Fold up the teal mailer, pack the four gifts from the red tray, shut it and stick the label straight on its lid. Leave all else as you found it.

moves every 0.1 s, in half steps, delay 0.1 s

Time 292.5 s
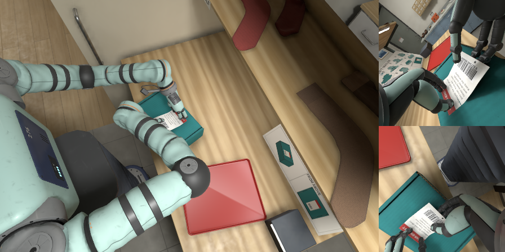C567 R471697338564556553450582473026t513522605i520560605m504560606e498627273 L488703351505600502434502575027t514481604i518442605m504440605e402676375

R477482478i498498500m499505498
R475482479i500495502 Lm500499500
R475484481m499499499 Lt498503501i500499500
R480484482i501497501m500498500
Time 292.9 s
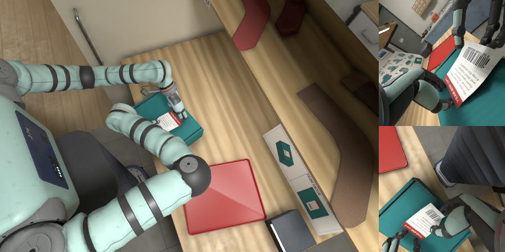C567 R466694334564556553450582473033t513519605i518562605m503566604e498625274 L488704351506600502434502575026t513479603i518440605m503439605e402676375

R490490490m500497500 Lt499504501i500499500
R497496497i500499500m500496500
hold
Rm501497501
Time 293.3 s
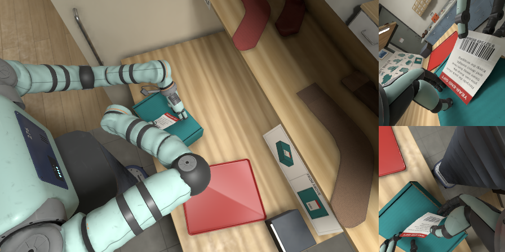C567 R464692332564556553450582473030t512519605i518560606m503563604e498623274 L488704351506600502434502575027t513479603i518439605m503439605e402676375

Rm501497501
hold
R500498500
R500498502m500499500
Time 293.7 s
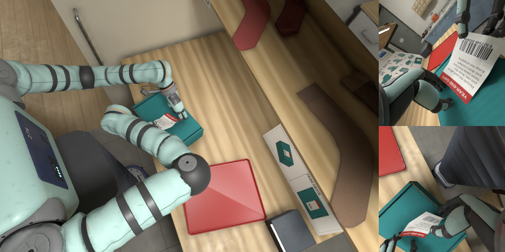C567 R464692332563556553450582473028t512519605i518559606m504560605e498623274 L488704351506600502434502575027t513479603i518439605m503439605e402676375

hold
hold
hold
L500498502
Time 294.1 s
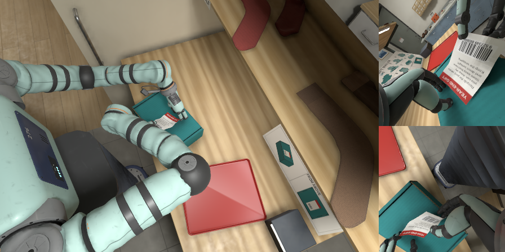C567 R464692332563556553450582473028t512519605i518559606m504559605e498623275 L488704351506600502434502575027t513479603i518439605m503439605e402676375

L503490503
Rm499501501 L510476508t499504501i500499500m500499500
L515466511
Rm499501500 L513466513t500501500
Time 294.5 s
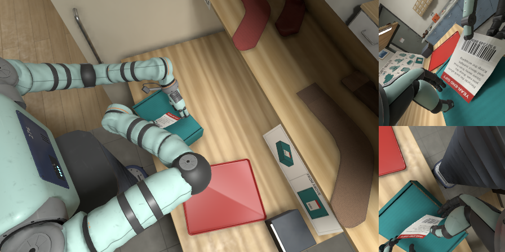C567 R465692333563556553450582472028t512519605i518559606m503560606e498623275 L490701353506600502434503575031t513482604i518439605m503439605e403675376

L509470514e517486502
L509470512
L508474510
Rm501500500 L506482507
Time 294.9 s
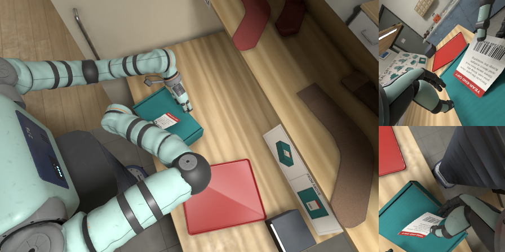C567 R465692332563556553450582472029t512519605i518559606m503560605e498623275 L492695356506600502434503575032t513483604i518438605m503438605e406671377

L500492502
hold
hold
hold
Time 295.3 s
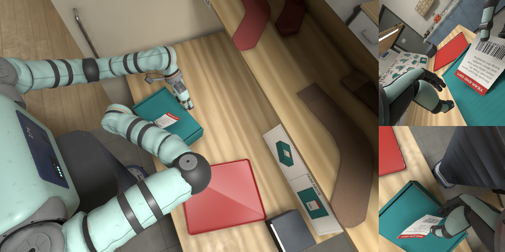C567 R465692333563556553450582472029t512519605i518559606m504560605e498623275 L493693357506600502434503575032t513483604i518438605m503438605e407670378

hold
L499496496
hold
hold
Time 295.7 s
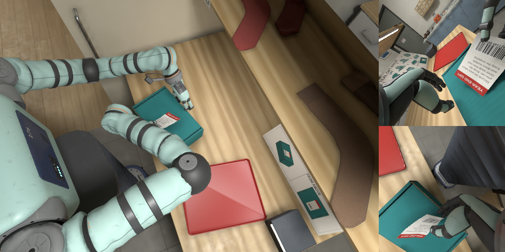C567 R465692333563556553450582472029t512519605i518559606m504560605e498623275 L493693357506600502434503575032t513483604i518438605m503438605e407670378

hold
R499492496507502505500
R501488496512506510500
R503488495515508511500
R503488497515506511500
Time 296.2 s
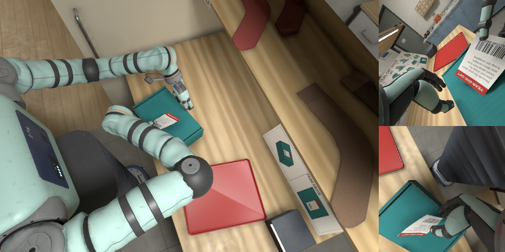C567 R465691332563556554447581477029t512519605i518559606m504560605e500623272 L493693357506600502434503575032t513483604i518438605m503438605e407670378

R506492499515506511500
R509496502515508513500
R511496504517508513500
R511496504517508513500
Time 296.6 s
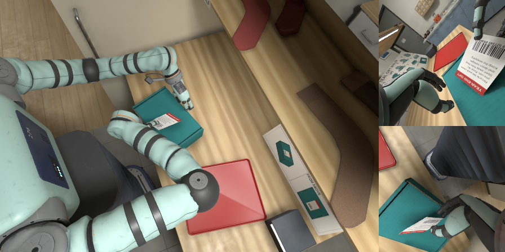C567 R466690333561556557438578490029t512519605i518559606m504560605e503627265 L493693357506600502434503575032t513483604i518438605m503438605e407670378

R511498504517508513500e510530461
R511498504517508513500m499499500e507534459
R511498504517508513500m499499499
R509498504517506513500
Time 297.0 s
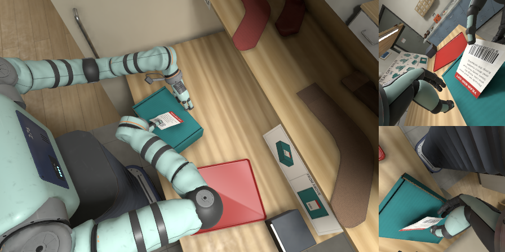C567 R469690334559554560431572503029t512519605i518559606m504560605e505633257 L493693357506600502434503575032t513483604i518438605m503438605e407670378

R505498503
R500498500502502502500
hold
R498496498m501501501
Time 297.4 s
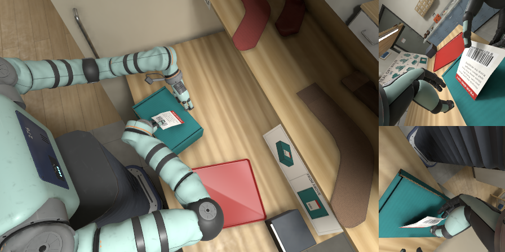C567 R471690335558553562427567511028t512519605i518559606m503559604e506636252 L493693356506600502434503575032t513483604i518438605m503438605e407670378

hold
R500496498502500500500
R502490500505500503500
R505484503510500506500
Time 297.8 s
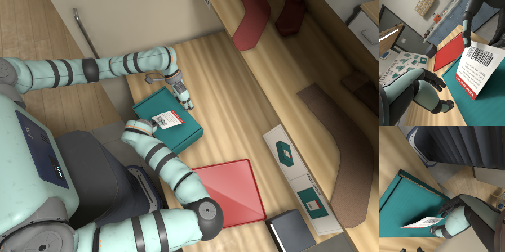C567 R471690335558553562427567511029t512519605i518559606m504560605e506636252 L493693357506600502434503575032t513483604i518438605m503438605e407670378

R507488505510500506500
R510496506507502505500
R510498508505502503500
R510500506505500503500
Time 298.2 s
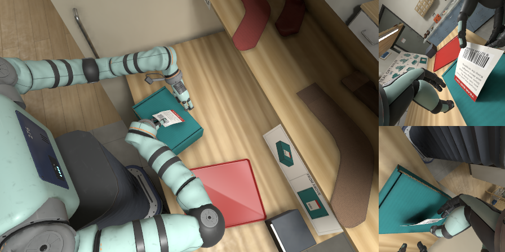C567 R473688336556551565424563516029t512519605i518559606m504560605e506637249 L493693356506600502434503575032t513483604i518438605m503438605e407670378

R507506505
R505514503
R498516498
R493516495 L497498497
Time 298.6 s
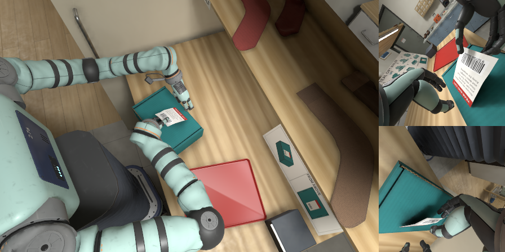C567 R474690338555551566423562517029t512519605i518559606m504560605e506638247 L493693357506600502434503575032t513483604i518438605m503438605e407670378

R492516493 L492504492
R492516493m499500500 L489510486
R492516493 L486512483
R493514495 L486512483
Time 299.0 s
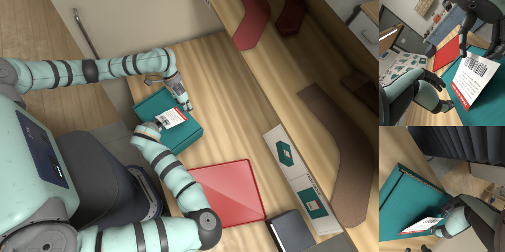C567 R473694337555551566423562517029t512519605i518559606m504560605e505642247 L492695355506600502434503575032t513483604i518438605m503438605e406671377

R493512495 L486512483
R493510495 L486512483
L492506490
Rm501500500
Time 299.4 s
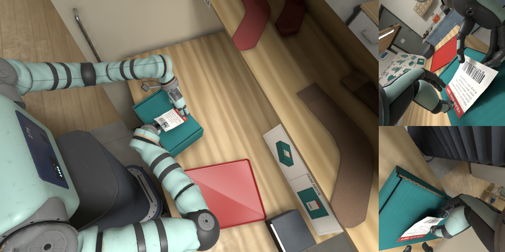C567 R472697336555551566423562517029t512519605i518559606m503560605e504645246 L489698351506600502434503575032t513483604i518438605m503438605e404674376

hold
hold
hold
hold
